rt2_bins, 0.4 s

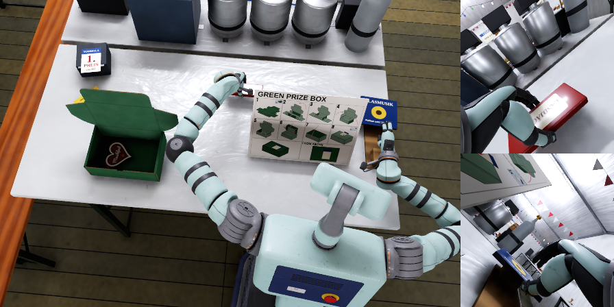R 611 -215 848, 77 2 -64, 64 2 77, 36, tips 13 15 105, 17 64 105, 4 64 105. L 695 324 829, 1 -21 -98, -100 -5 0, 50, tips 13 -8 104, 18 -71 105, 4 -70 105. Base. Camera -145 225 2111, 40 6 -91, 20 -98 2

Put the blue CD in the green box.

0 128 128 128 128 128 128 141 128 128 128 128 128 128 128 128 128 95 160 162 128 128 133 143 128 128 128 128 128 128 128 128 128 128 128 128
